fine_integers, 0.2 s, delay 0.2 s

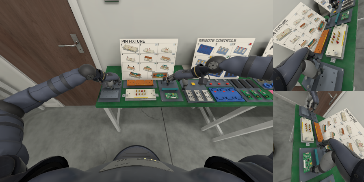R 498 -242 916, 0 0 -100, 56 83 0, 74, tips 15 2 125, 23 91 125, 7 91 125, -10 40 66, -22 39 59. L 525 137 880, 4 -2 -100, -71 70 -5, 10, tips 15 -29 124, 16 -65 125, 7 -42 72, -10 -40 64, -22 -40 58. Base. Head 0 52. Camera 125 0 1348, 62 0 -79, 0 -100 0
49788,-24240,91633,9272,30009,17,7410,1519,203,12473,2339,9113,12548,673,9114,12534,-965,4020,6582,-2154,3937,5936,52481,13745,87952,-12086,28685,-591,981,1539,-2873,12405,1563,-6517,12540,661,-4191,7181,-971,-3997,6378,-2174,-3997,5804,0,0,0,1,9079

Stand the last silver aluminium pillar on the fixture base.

49792,-24268,91619,9273,30010,15,7395,1526,157,12421,2286,9125,12544,675,9093,12533,-966,4025,6566,-2141,3937,5931,56466,21418,87929,-12192,28739,-251,1049,1556,-2919,12385,1557,-6498,12535,661,-4291,7381,-971,-3997,6578,-2085,-3880,5948,-1,2,4,-24,9076
